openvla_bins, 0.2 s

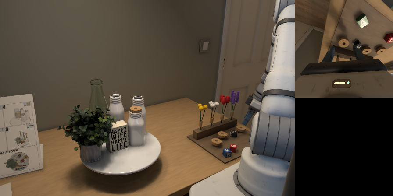R 476 104 1122, -29 82 50, -49 32 -81, 60. Base. Camera 591, 0 -93 -37

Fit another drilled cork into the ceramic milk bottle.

127 130 130 128 128 128 139 128 128 128
